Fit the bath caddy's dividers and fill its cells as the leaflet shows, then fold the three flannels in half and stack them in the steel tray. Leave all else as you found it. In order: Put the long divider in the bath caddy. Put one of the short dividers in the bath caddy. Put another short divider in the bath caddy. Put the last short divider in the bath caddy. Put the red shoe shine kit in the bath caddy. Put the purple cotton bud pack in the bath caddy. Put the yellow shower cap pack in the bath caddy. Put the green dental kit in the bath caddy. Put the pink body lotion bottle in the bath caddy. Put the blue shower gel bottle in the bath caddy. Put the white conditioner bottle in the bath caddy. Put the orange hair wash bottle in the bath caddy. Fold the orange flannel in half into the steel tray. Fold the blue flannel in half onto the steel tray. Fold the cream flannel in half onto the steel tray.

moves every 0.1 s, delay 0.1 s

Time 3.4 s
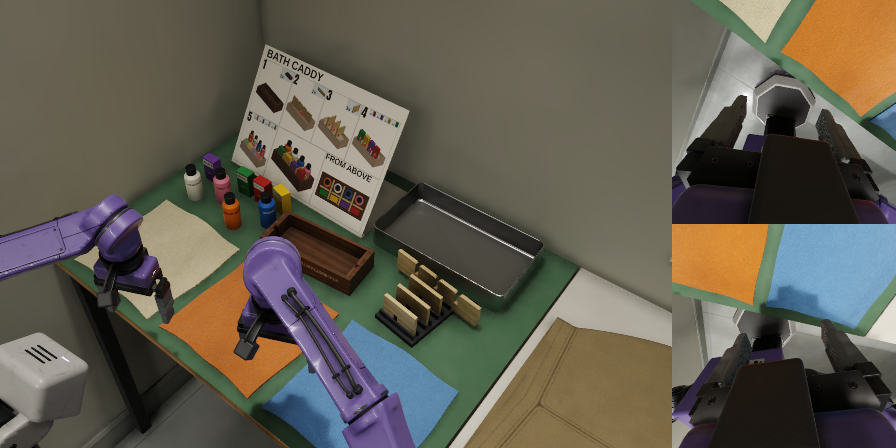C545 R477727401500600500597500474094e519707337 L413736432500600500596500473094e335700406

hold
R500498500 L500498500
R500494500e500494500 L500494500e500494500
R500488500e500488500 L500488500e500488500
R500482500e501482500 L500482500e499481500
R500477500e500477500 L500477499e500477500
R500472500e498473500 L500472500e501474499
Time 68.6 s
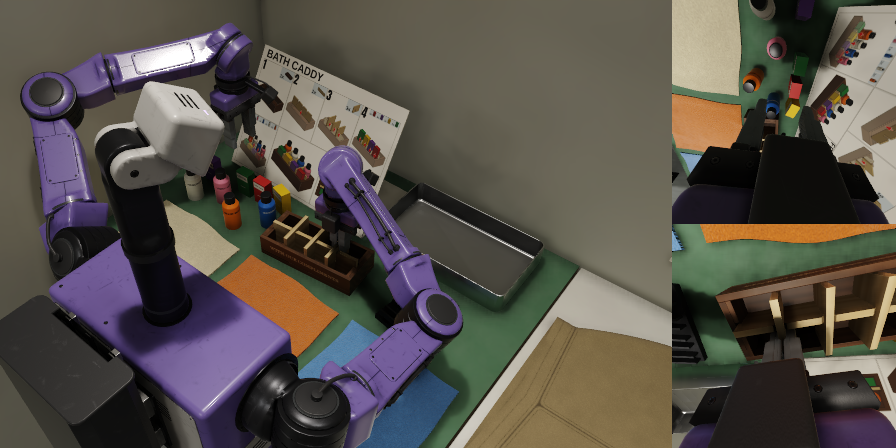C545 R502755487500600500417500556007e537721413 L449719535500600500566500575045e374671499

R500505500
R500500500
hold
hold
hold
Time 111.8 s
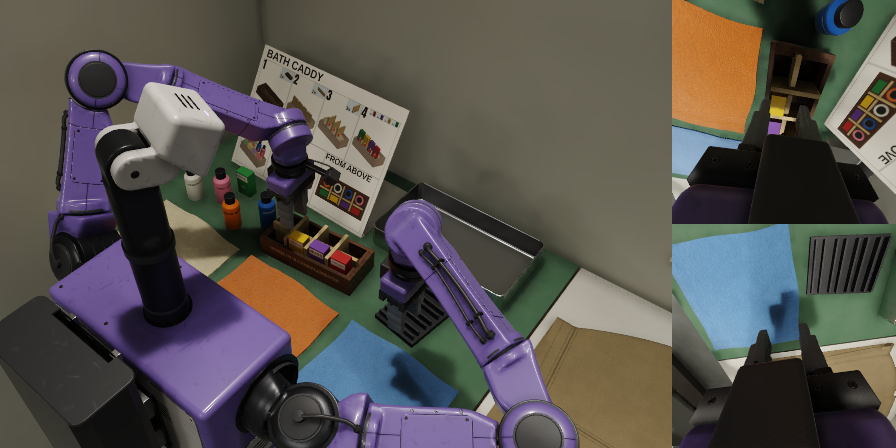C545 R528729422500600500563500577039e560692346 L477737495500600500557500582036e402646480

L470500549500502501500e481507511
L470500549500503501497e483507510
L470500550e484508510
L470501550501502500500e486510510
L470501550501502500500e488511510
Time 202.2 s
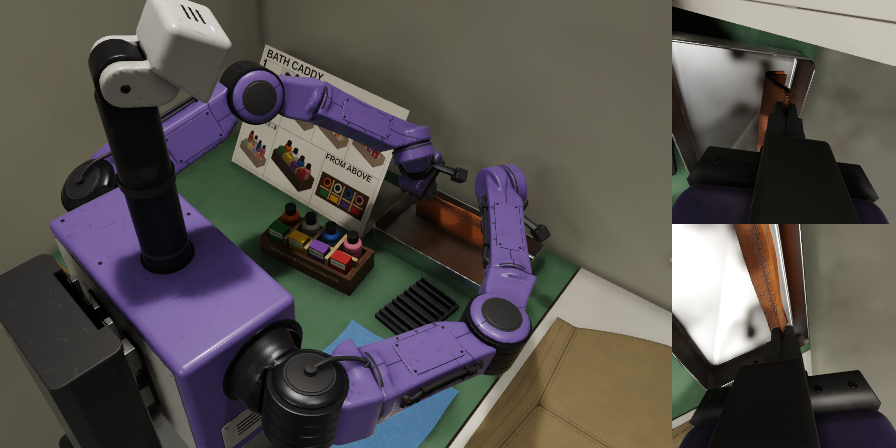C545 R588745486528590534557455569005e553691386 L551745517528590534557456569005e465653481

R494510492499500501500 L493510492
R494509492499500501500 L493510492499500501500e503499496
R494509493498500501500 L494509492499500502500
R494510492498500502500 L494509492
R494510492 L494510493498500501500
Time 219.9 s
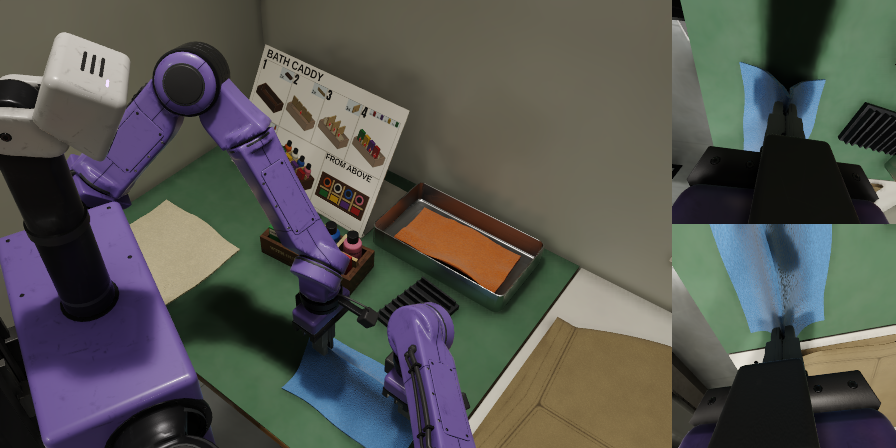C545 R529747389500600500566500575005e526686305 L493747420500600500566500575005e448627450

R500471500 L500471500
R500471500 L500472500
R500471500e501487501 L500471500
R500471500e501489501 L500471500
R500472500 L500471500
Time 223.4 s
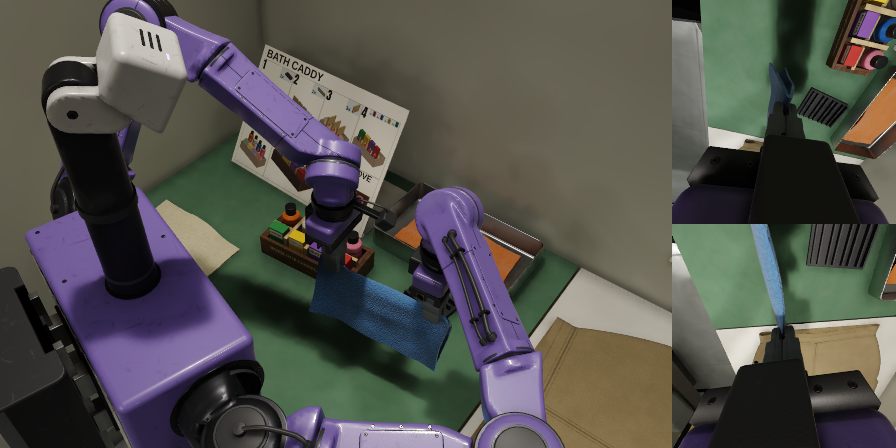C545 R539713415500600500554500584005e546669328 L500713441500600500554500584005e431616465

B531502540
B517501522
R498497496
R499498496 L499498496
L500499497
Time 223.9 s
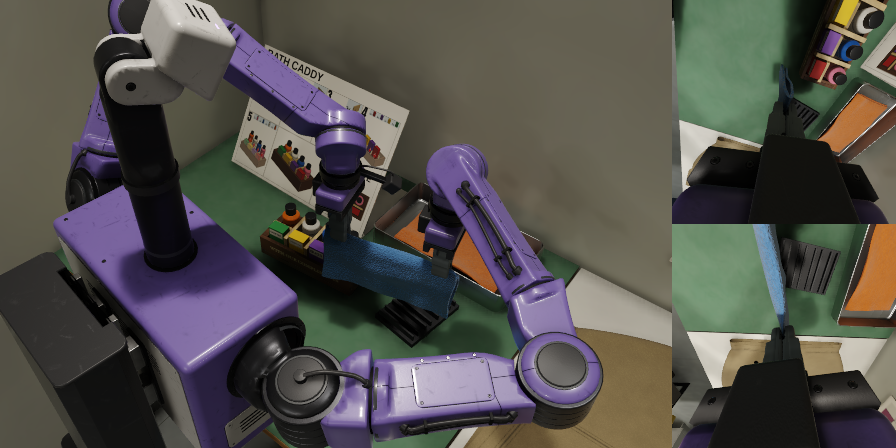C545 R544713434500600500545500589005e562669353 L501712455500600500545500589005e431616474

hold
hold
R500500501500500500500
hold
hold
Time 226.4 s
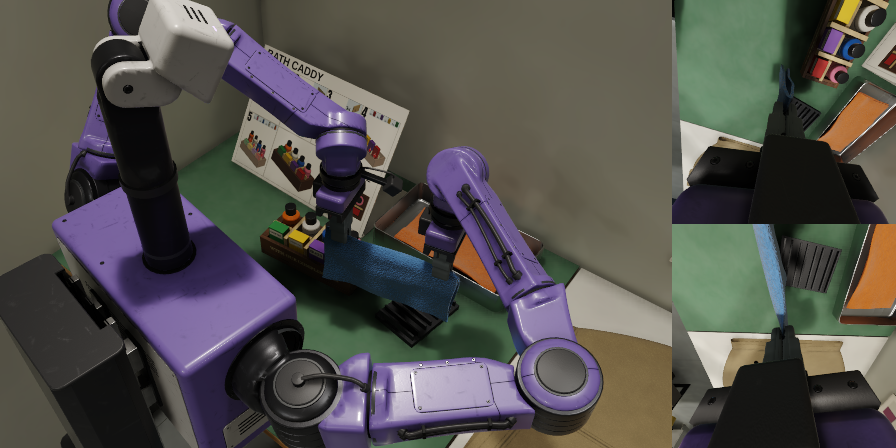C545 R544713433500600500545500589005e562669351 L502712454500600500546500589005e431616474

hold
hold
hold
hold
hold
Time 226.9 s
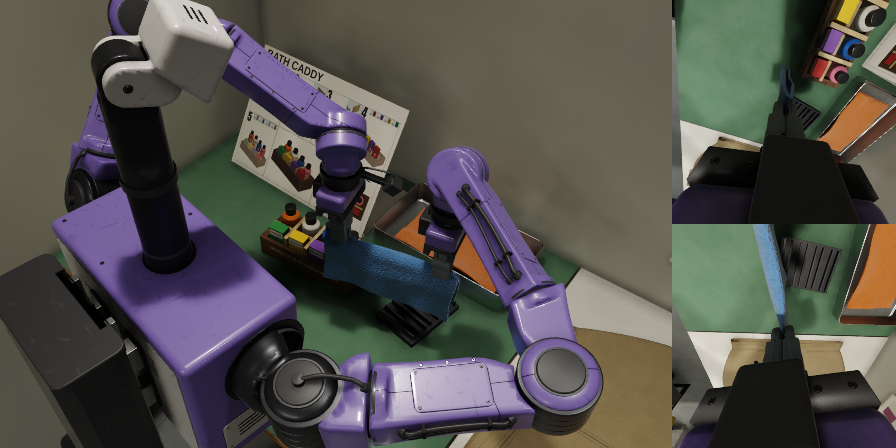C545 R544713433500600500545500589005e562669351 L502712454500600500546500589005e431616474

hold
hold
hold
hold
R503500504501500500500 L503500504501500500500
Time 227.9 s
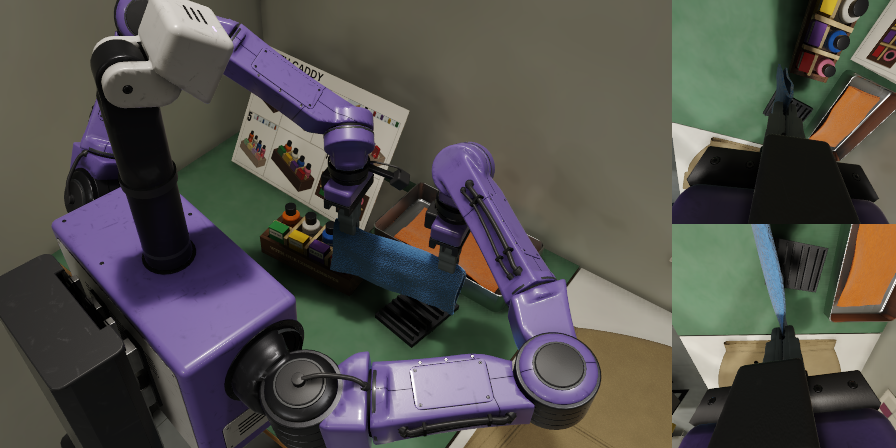C545 R548713438502600504549496587005e562669354 L507712461502600504549496587005e433617475

R523500529507506496500e500507515 L528500538507505496500e513506501
R524500530507506496500e500507515 L528500538507506496500e513507502
R524500530508506495500e499506516 L528500538507506495500e513509504
R524500531507505495500e498505517 L528501538507505495500
R524500531507505495500e498506516 L529501538508505495500
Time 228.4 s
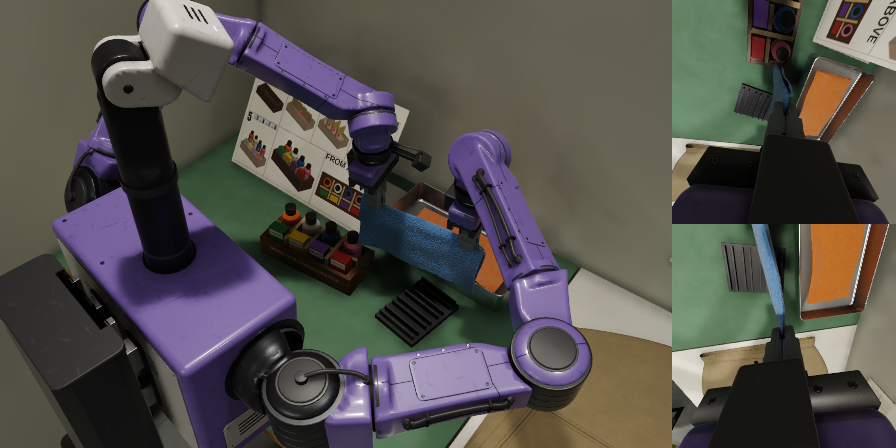C545 R559713451509599513556484582005e562671361 L520713478509599513555485582005e439621476

R525501532507504495500e497507519 L529502538508504495500
R526502532508504494500e497507519 L529502537507504495500
R527504533508503494500e496507519 L528504537507503494500
R527504533508502494500e496509518 L528504537507502494500
R527505534508502494500e495510519 L528505536508502494500
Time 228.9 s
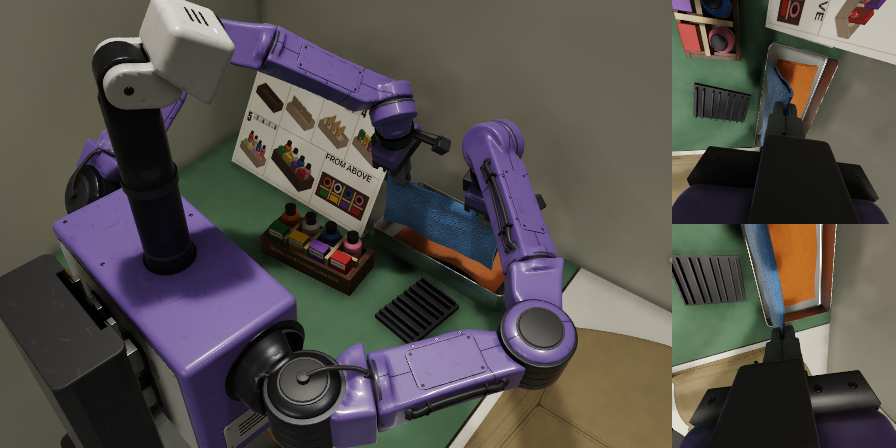C545 R571714466517596522559472576005e560674370 L533714495517596522558472576005e446627479

R527504534508502494500e494509521 L529504536508502494500
R528505534508502494500 L529506536508502494500
R528505534508501494500 L528506536507501494500
R527506534508501494500 L528507536507501494500
R523510529506501494500 L524509531506501495500
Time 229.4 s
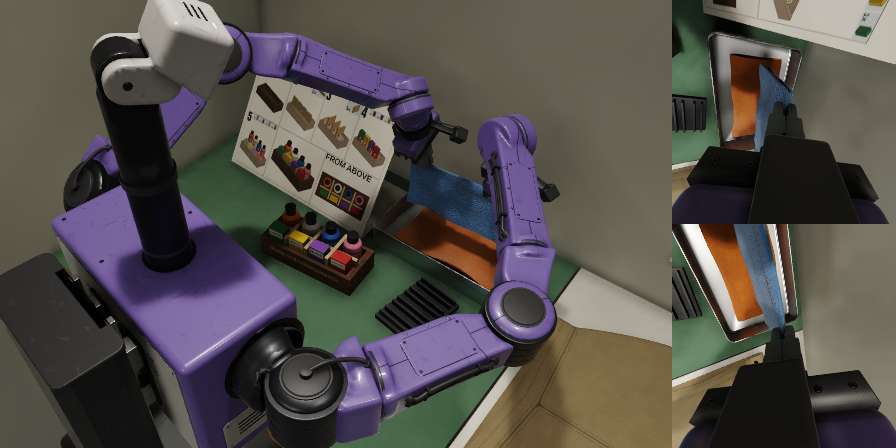C545 R584717481525591532557459571005e557678381 L547717511526591532557459571005e454635481

R520513524505501496500e490509520 L520513526505501496500
R515514518e491509518 L515514518
R511514512e492509514 L510515512e510519501
R507510508 L507511508
R504508505 L504508505
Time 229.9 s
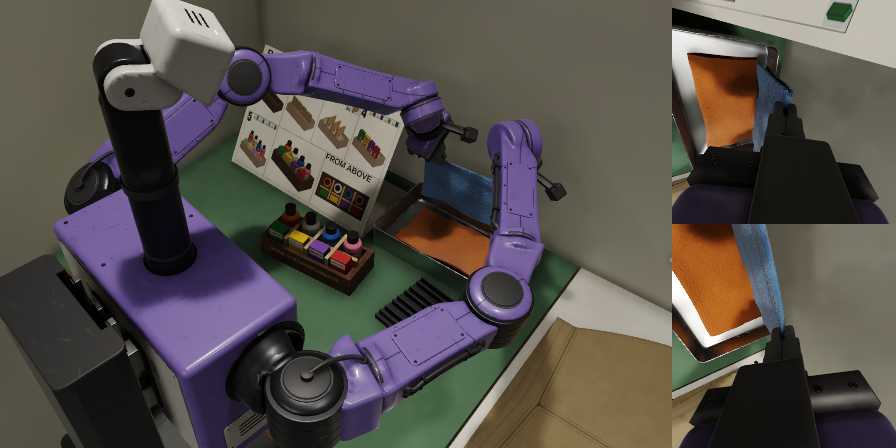C545 R591723491529589536556454569005e553681390 L555723521530589536556453568005e460647483

hold
hold
hold
hold
R500500500500501499500
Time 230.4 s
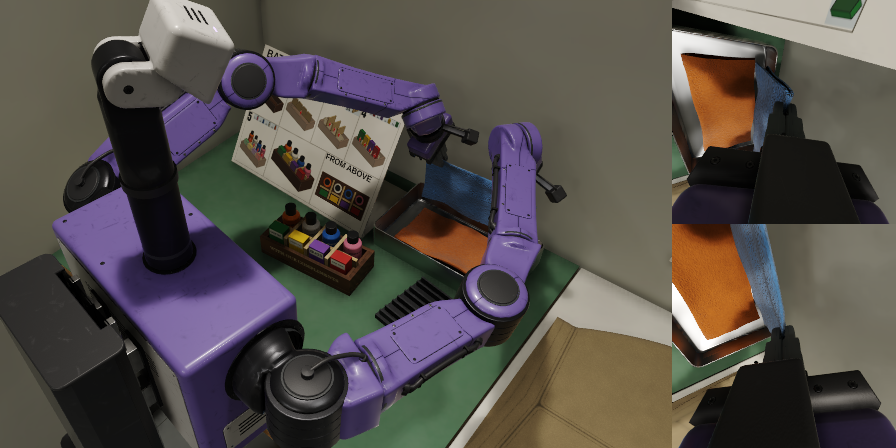C545 R592724492529588536556453568005e552682391 L555724522530588536556453568005e462648483

hold
L500500501
R500499500
hold
hold
hold
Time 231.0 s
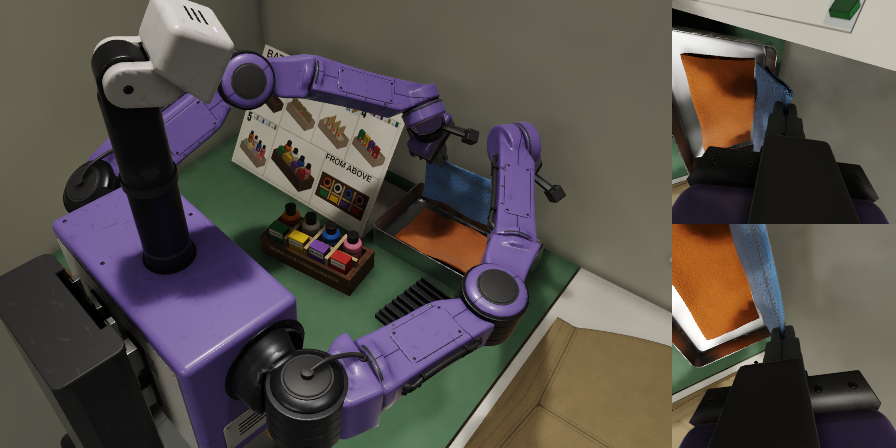C545 R592724492530588536556453568005e551681392 L555724522530588536556453568005e462649483

hold
hold
R501502500 L500502500
R501505500 L500504500
R501509501 L501508501
R501512501 L501512501501501500500
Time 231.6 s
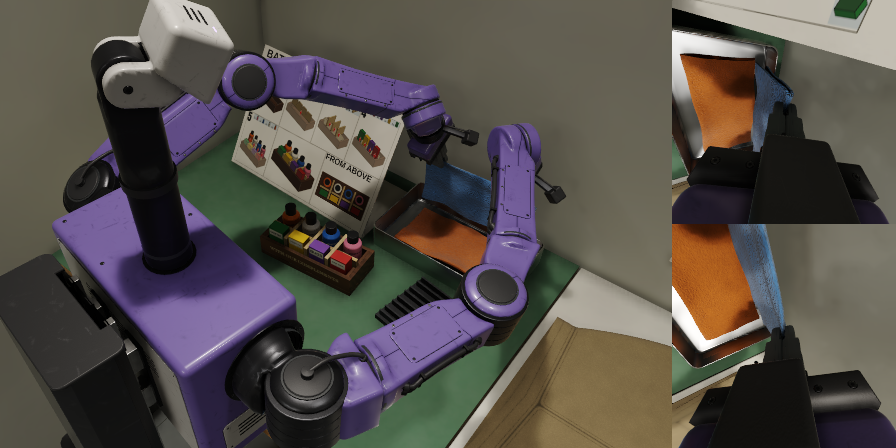C545 R592725492530588536556453568005e551682392 L556725522530588536556453568005e462649483

R501515501 L501516501
R501518500 L501518501
R501519500 L500520501500500500500
R500520499 L500519500
R498518497 L498517497
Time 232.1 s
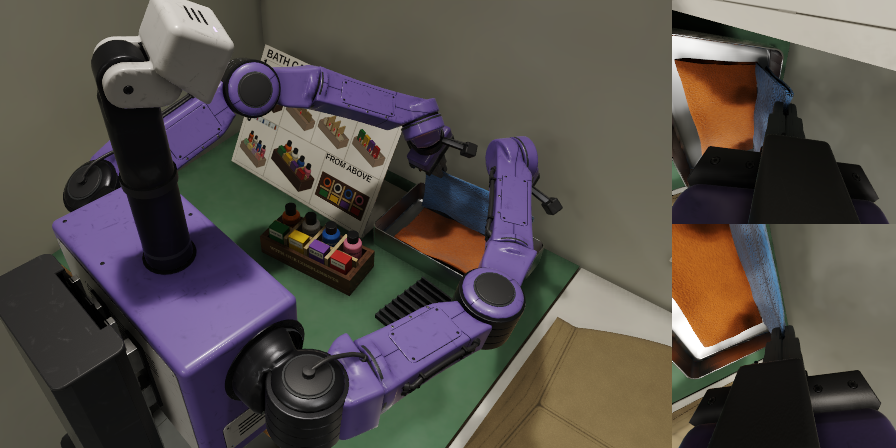C545 R592733492530588536557453568005e551684392 L556733523530588536557453568005e463653484

R496515495e503511494 L496514495500500500500
R495511493e505507492 L494511493499500501500
R493509492499500501500e504506492 L493509492
R493508491 L493509492
R493509491 L493509492499500501500
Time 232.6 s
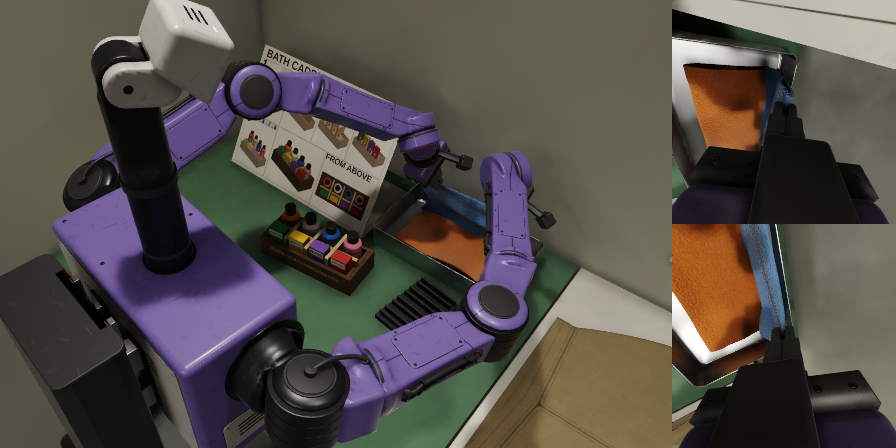C545 R590739490530589535557454568005e552688389 L554739520529589535557454568005e464654484

R494510492499501501500 L493509492
R494510492 L494509492499500501500
R494509492498500501500 L494510492499500501500
R494509492 L493510492499500501500
R494509492499500501500 L493510492499500501500
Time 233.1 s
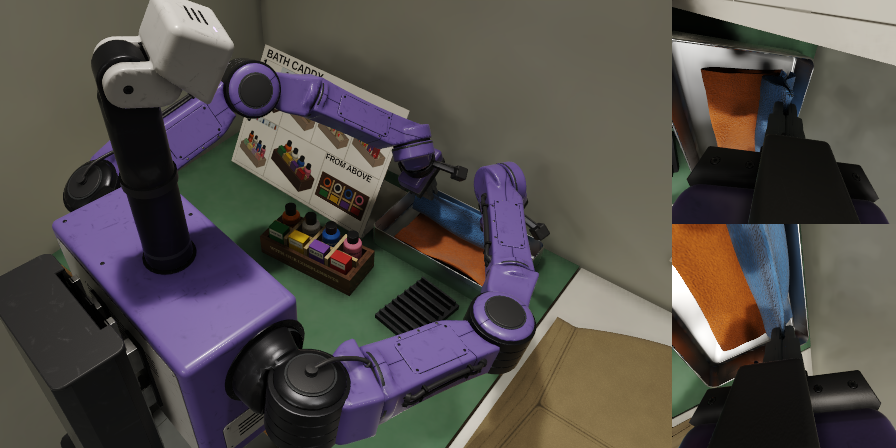C545 R587744486529590534557456569005e554689386 L551744516528590534557456569005e463653484

R494510492499500501500 L493509492499500501500
R494510492499500501500 L494510492499500501500
R494510492498500501500 L494510492498500501500
R494510492498500501500e501507495 L494510493498500502500e502500498
R494510493498500502500 L493510493
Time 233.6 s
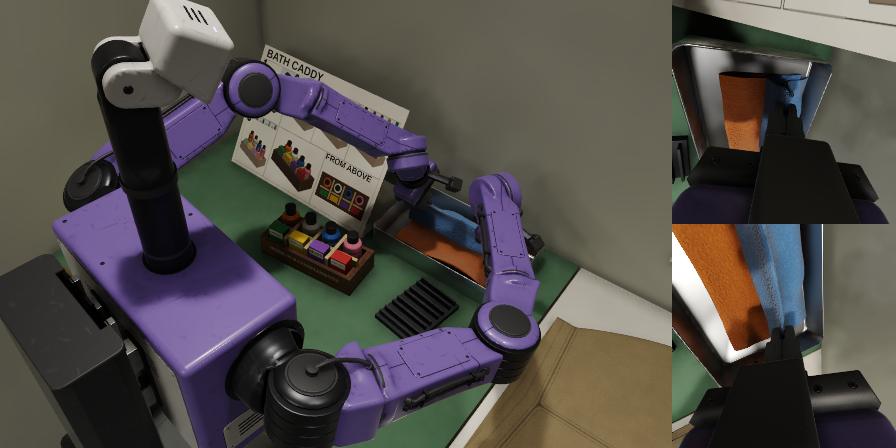C545 R585748482527591532558458570005e555691382 L548748513527591532558458570005e463653484

R494510493 L493510492499501502500
R494510492498500501500 L494510492498500501500
R494510491498500501500 L494510492498500501500
R494510492 L494510493498500501500
R494509493498501502500 L494509493498500502500
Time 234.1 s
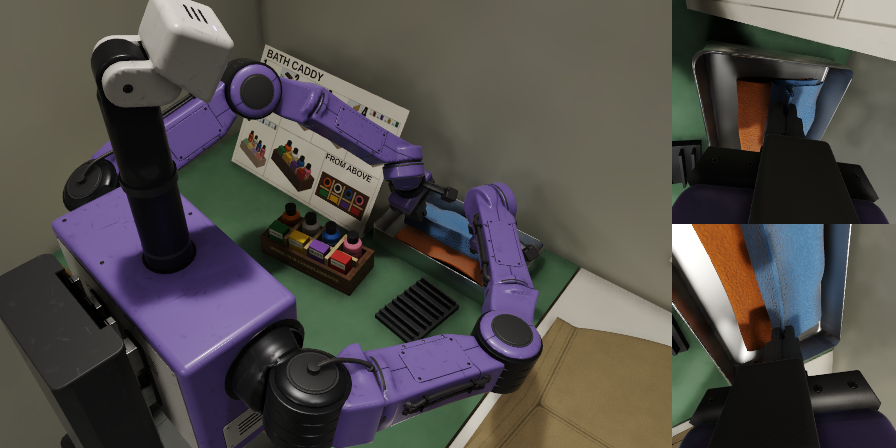C545 R582753479525592529559461571005e556693380 L545753509525592529559462571005e464653484

R494509492498500502500 L494508492498500502500
R494508492498500502500 L493508492498500502500
R494508492498500502500 L493508492498500502500
R494508492497500502500 L494508493498500502500
R494508493 L494508493498500502500
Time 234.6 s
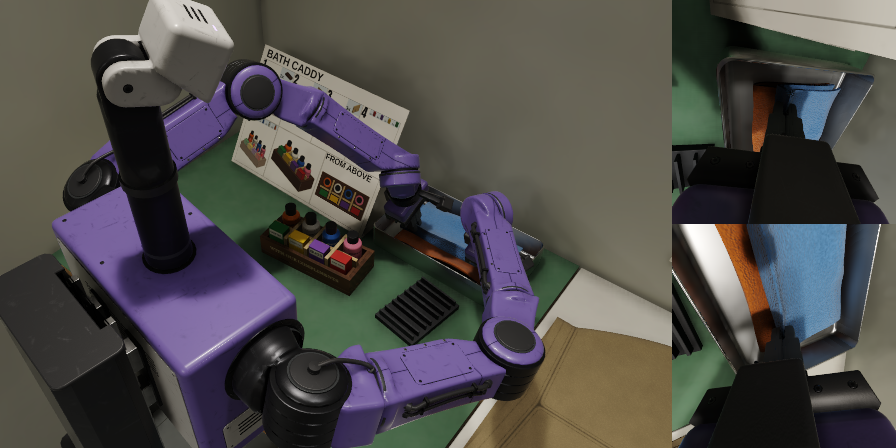C545 R579757475523594527560465572005e556694378 L542757506522594527560465572005e464654484

R494507493498500501500 L494507493498500502500
R495506494498500501500 L495506494498500501500
R496505495e500504499 L496505495498500501500
R498504497499500501500e499506499 L497504497
R499502498499500501500e499505500
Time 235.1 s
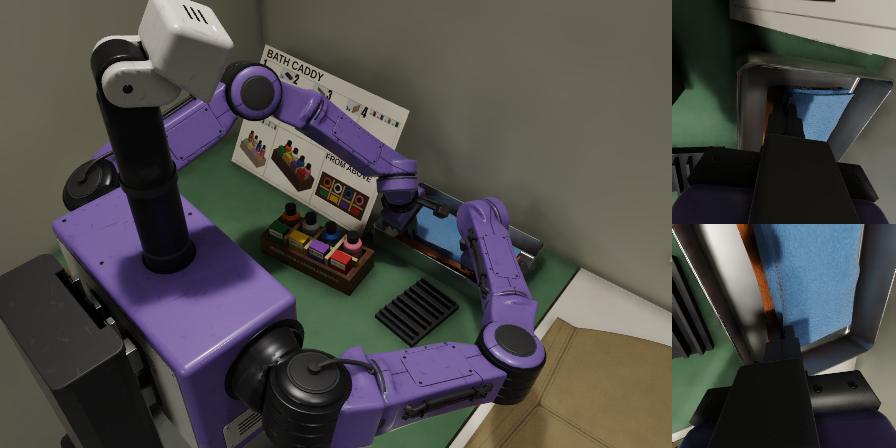C545 R576760473521595524560468573005e557695377 L540760503520595524561469573005e464655484

Re500500501
hold
L500500500
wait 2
R500500499 L499500499
R499500498 L498500498
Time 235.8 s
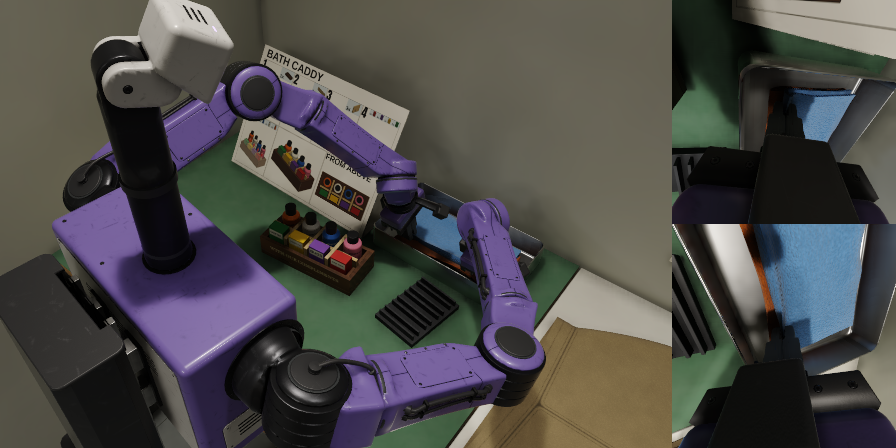C545 R576760472520595524561469573005e556695377 L540760503520595524561469573005e464655484

R498500497 L498500497
R498500497500500500519 L498500497500500500519
hold
L499500500
hold
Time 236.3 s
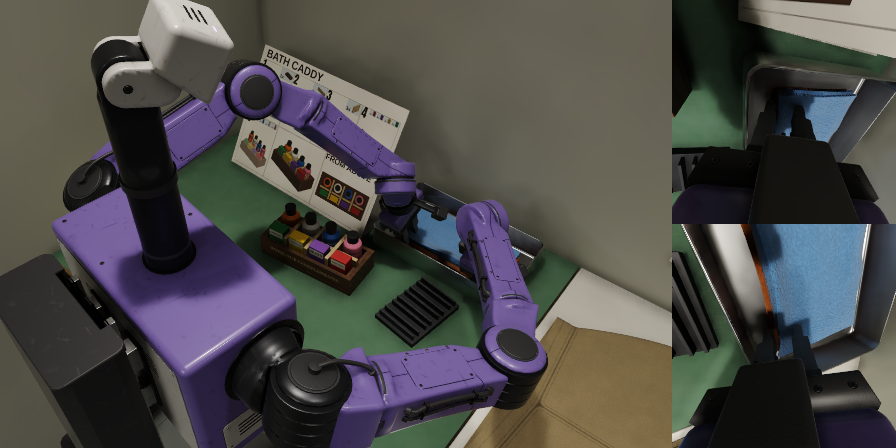C545 R576760471521595524561468573024e557695375 L539760502520595524561469573024e464654484

hold
hold
R499499500 L500499499
hold
L500499500
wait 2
R500498500 L500498500
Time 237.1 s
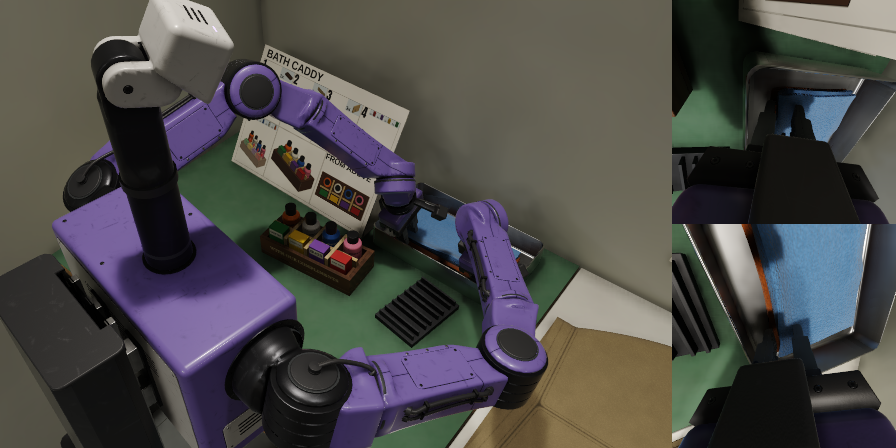C545 R575760471520595524561469573024e557695376 L539760502520595524561469573024e464654484

R500496500 L500496499
R500493499 L499493499
R499490499 L499491499
R499487499 L499488499
R499484499499500501500 L499484498499500501500
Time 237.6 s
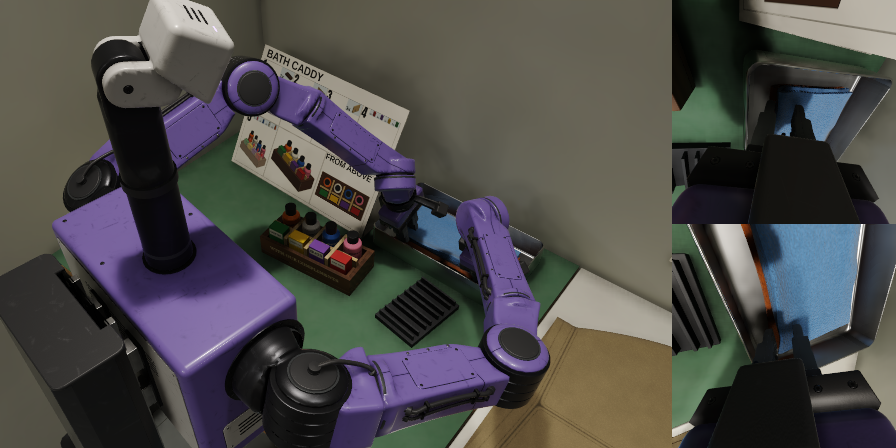C545 R575757471520595524561468573024e557694375 L539758502520595524561469573024e463652484

R499479498e502493499 L498478498e494486498
R498473497498500502500e502491499 L497472497498500502500e492483498
R497467496498500502500e503486499 L497467497498500502500
R497465496497500503500e502485500 L497465496497500502500
R496467497497500502500 L497468497497500502500
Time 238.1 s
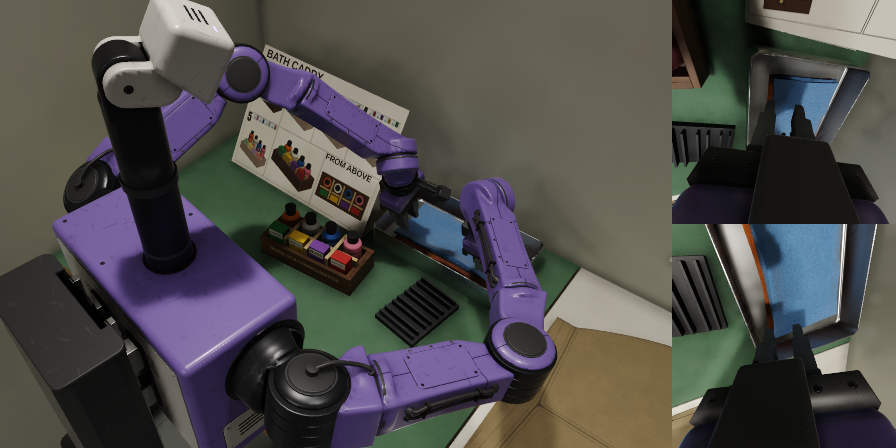C545 R575746470518596522561472574024e558690374 L538746500518596522562472574024e460646484

R497472498497500502500 L498472497497500502500
R498479498 L498479498498500502500
R499486498 L499485498
R500492499499500501500
hold
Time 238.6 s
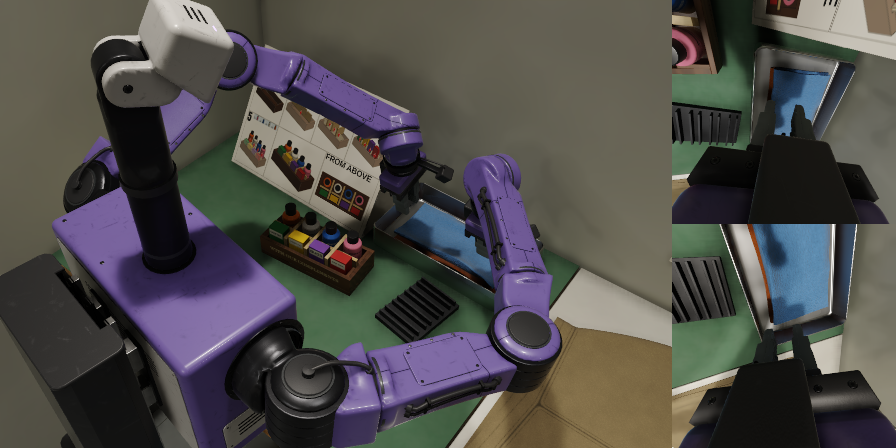C545 R574735469516597519562475574024e559684375 L537735499516597519562476574024e455640484

hold
hold
hold
R490499497500504501503 L495499500499503501503
R478498494499508502506 L489498499499507502506
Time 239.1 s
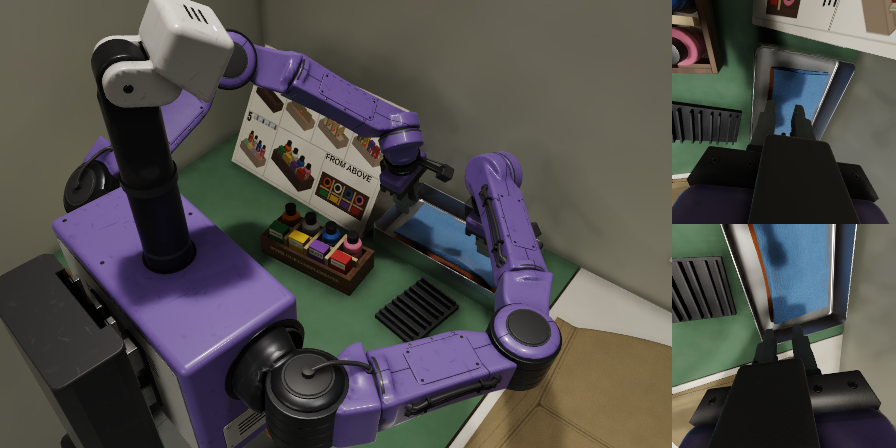C545 R574735469515597518562476574024e559683375 L537735499516597519562476574025e455640484

R464497491498512503500e501495498 L482497499498512504500
R455497489498515504504e501494498 L478497499498516504504
R450497488497517505500e500492501 L476496499497518505500
R449497487497518505503e500489503 L475497499497518505503
R449496487497518505500e498488506 L475496499497518505500e488496508
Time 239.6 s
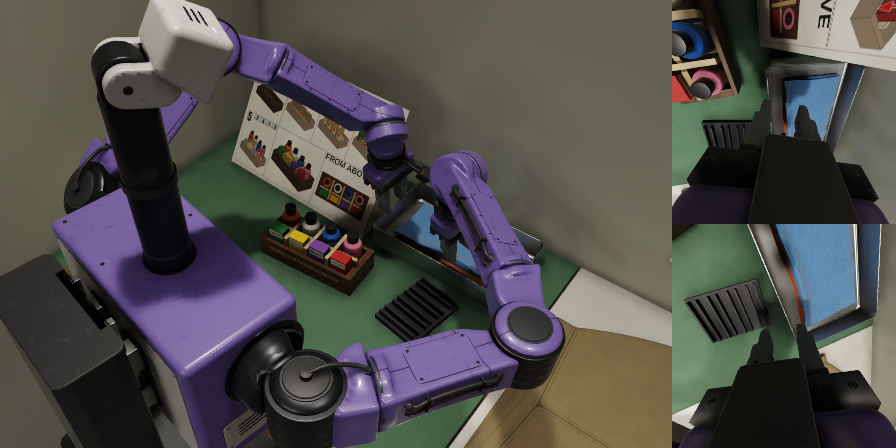C545 R556733465513598513578482560037e559681374 L528733499513598512579482559037e449638489

R448497487497519506504e498487507 L475497499498518505504e482494510
R448497487497519506500e496486510 L475497499498518505500
R448497488497518506504e495486512 L475496499497518505504
R448497488497518505500e495486511 L474497500497518506500
R448496488497518505503e494487513 L475497500497518506503
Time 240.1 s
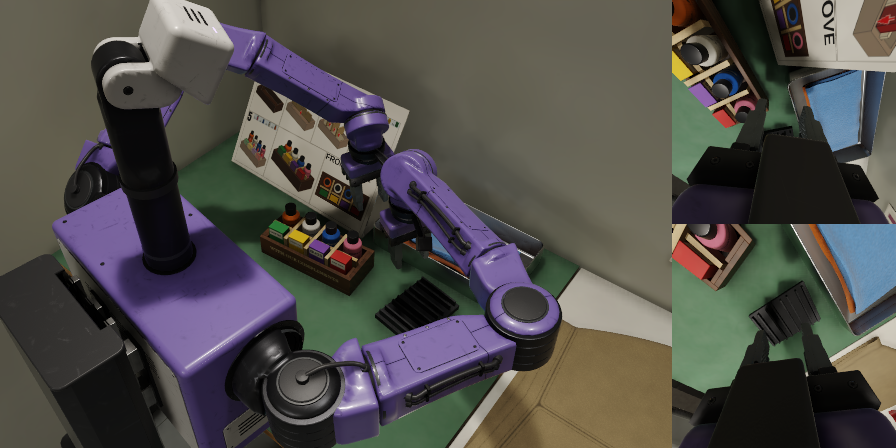C545 R532732459508600506593491535045e558675377 L517732499508600505593491534045e440636494

R448496487497518505500 L475497499498517506500
R450497488497517506500 L476496499498517505500
R458497490498514505500 L479497499498514504500
R469498493498511504500e495492508 L484498500498510503500
R483499496499506502500e497498505 L492499500499506502500
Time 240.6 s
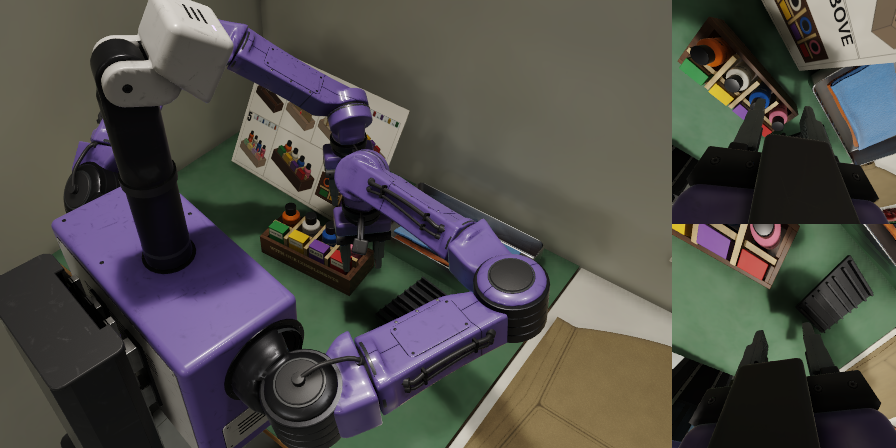C545 R510731454502600501600498509048e555668383 L506731499501600501600499509048e433634497

R493500498499503501503 L497500500499502501503
hold
hold
hold
hold
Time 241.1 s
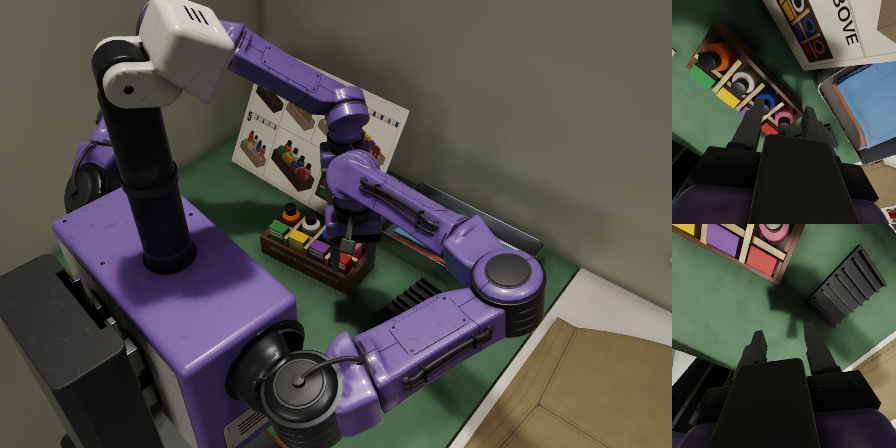C545 R507731454500600500600500505051e554667385 L504730499500600500600500506051e431634498

hold
hold
B500500502
B498500510
B496500522
B494500535
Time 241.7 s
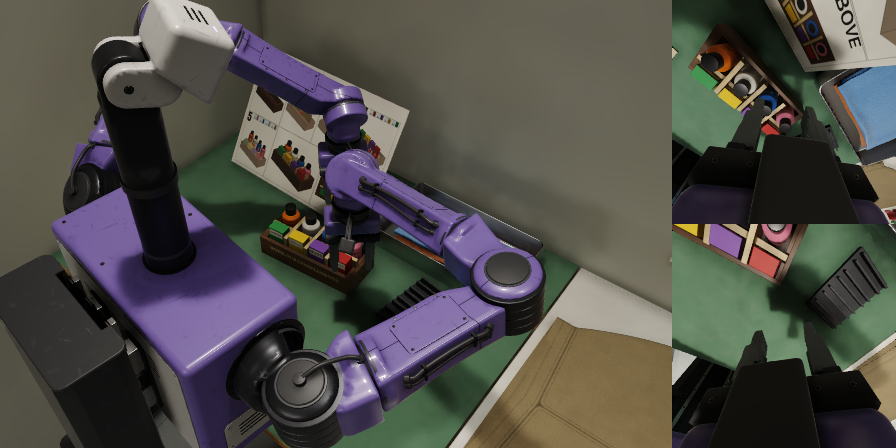C545 R506731454500600500600500507051e554667386 L503731500500600500600500508051e430634498

R498499501 L498499500 B492500546
R498499501500499500500 B491499556
L498500500 B489499565
B488499572
B487499577
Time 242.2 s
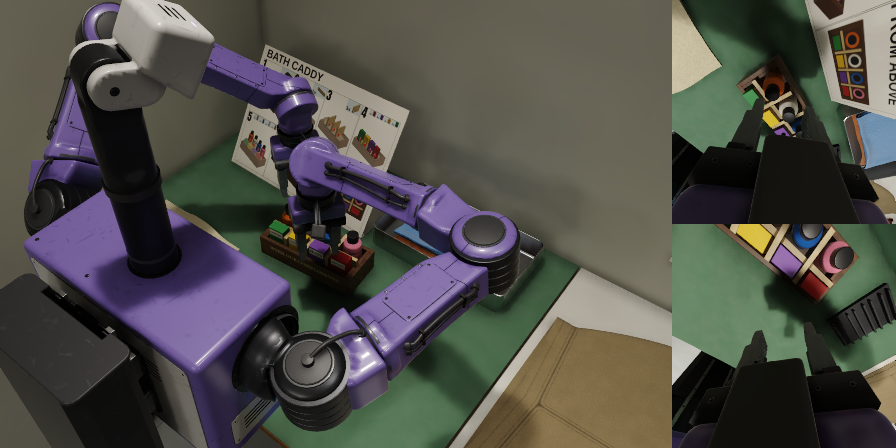C545 R489730463500600500597500526051e550667403 L477731507500600500597500526051e408634492

R499500500 L499499500 B486499582
B485499584
B485499585
B486499584
B486499580
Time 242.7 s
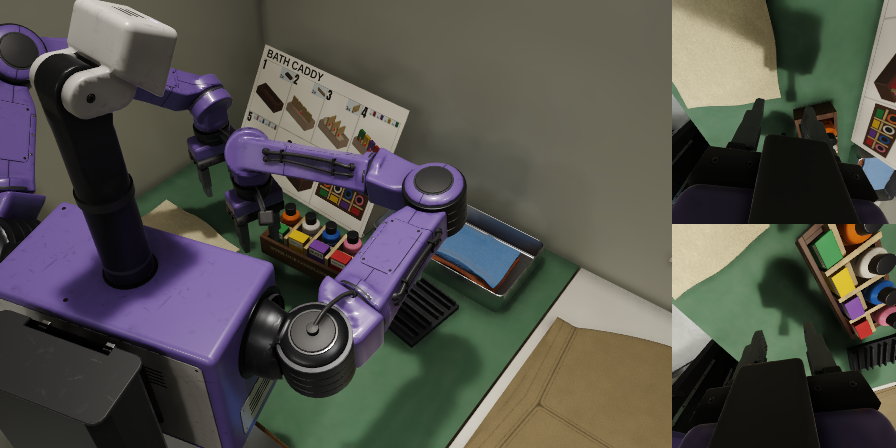C545 R460731470500600500585500552051e536667429 L436730508500600500585500552051e375634475

B487499574
B488499568
L501500499500500501500 B490499560
R501500500 L501500500 B491499549
B493499537
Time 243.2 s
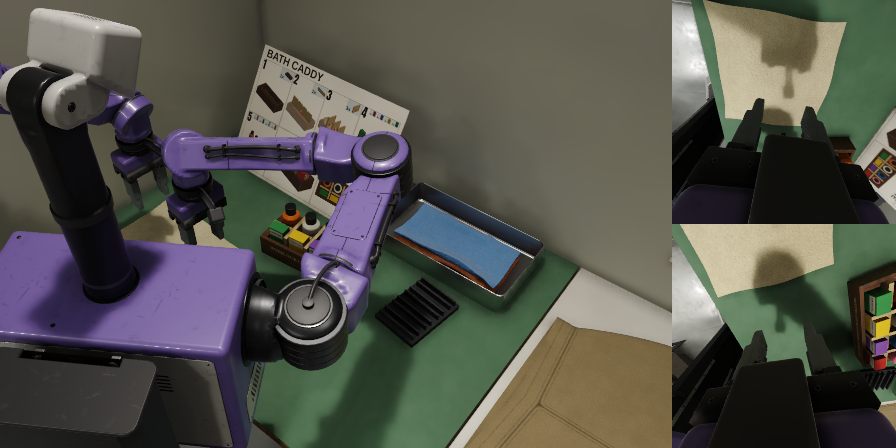C545 R435730469500600500570500571051e518667448 L403730500500600500570500572051e351634452

R502500500 L502500501 B495500526
R502500500 B497500514
L502500501
hold
R501500500
